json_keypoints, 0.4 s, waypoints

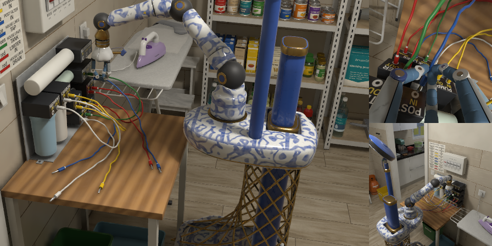R 619 -95 224, 4 0 -100, 8 100 0, 2, tips 0 -12 147, 8 5 145, -2 5 143. Base. Camera -39 1747 1075, 14 -87 -48, -98 -18 4
{"arm": {"points": [614.2, -94.8, 343.4, 618.4, -106.4, 223.5, 620.1, -84.4, 223.5], "thumb": [0.0, -11.9, 146.8], "index": [8.4, 5.1, 145.3], "middle": [-2.2, 5.0, 143.0]}, "base": [0.0, 0.0, 0.000]}

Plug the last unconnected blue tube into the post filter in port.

{"arm": {"points": [630.7, -95.8, 341.4, 634.9, -106.4, 221.5, 636.5, -86.5, 221.5], "thumb": [0.0, 1.2, 139.8], "index": [-3.6, -1.8, 137.3], "middle": [4.7, -2.9, 137.9]}, "base": [0.1, -0.6, 0.000]}
